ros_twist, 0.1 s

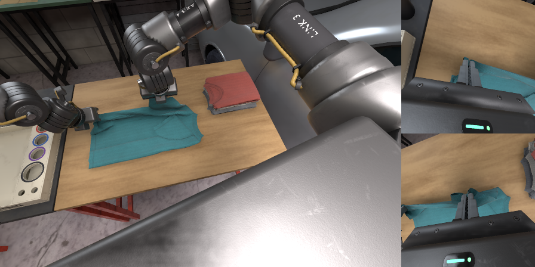R 580 -86 130, 48 -5 -87, -20 -98 -6, 3. L 645 177 66, 55 -12 -83, -21 -98 0, 3. Base. Head -25 60. Camera 110 -28 633, 45 -21 -87, -42 -91 0

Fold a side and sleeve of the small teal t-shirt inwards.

right_twist: {linear: {x: -0.093, y: 0.029, z: -0.056}, angular: {x: 0.13, y: -0.17, z: -0.27}}
right_gripper: {position: 0.000}
left_twist: {linear: {x: -0.050, y: 0.008, z: -0.023}, angular: {x: 0.01, y: -0.26, z: 0.01}}
left_gripper: {position: 0.000}
cmd_vel: {linear: {x: 0.000, y: 0.000}, angular: {z: 0.00}}
head: {pan: 0.00, tilt: 0.00}
